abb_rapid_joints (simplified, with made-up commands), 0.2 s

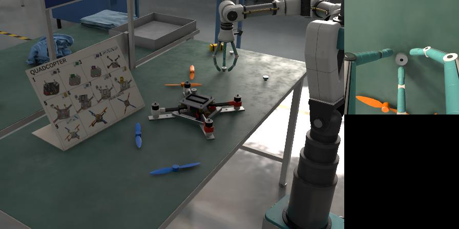R joints 88 43 -91 92 85 -84 -81, 653 -237 17, 0 0 -100, -65 76 0, 40, tips 0 -26 199, 23 13 200, -23 13 200. Torso joints 298. Base. Camera -512 1300 817, 62 -62 -49, -71 -71 0
MoveAbsJ [87.7,42.6,-91.4,91.9,84.7,-84.3,-81.2], v10, fine, tool0;
g_MoveTo 39.8;
Set_thumb [0.0,-26.4,199.4];
Set_index [22.7,13.0,199.5];
Set_middle [-22.9,13.0,199.8];
Set_torso [298.5];
Set_base [0.0,0.0,0.0];

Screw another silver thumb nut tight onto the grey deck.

g_MoveTo 33.7;
Set_thumb [0.0,-22.8,199.4];
Set_index [19.7,11.5,199.5];
Set_middle [-18.9,10.5,199.8];
